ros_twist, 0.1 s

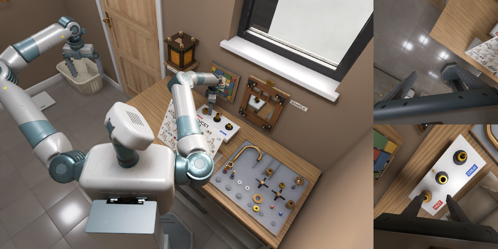R 726 -351 146, 0 0 -100, -99 15 0, 70. L 605 323 514, 0 0 -100, 0 -100 0, 128. Base. Camera -328 -185 1279, 63 -1 -78, 2 -100 2

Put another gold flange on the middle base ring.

right_twist: {linear: {x: -0.164, y: -0.076, z: 0.033}, angular: {x: -0.02, y: 0.02, z: -1.71}}
right_gripper: {position: 0.070}
left_twist: {linear: {x: 0.000, y: 0.000, z: 0.000}, angular: {x: 0.00, y: 0.00, z: 0.00}}
left_gripper: {position: 0.128}
cmd_vel: {linear: {x: 0.000, y: 0.000}, angular: {z: 0.00}}
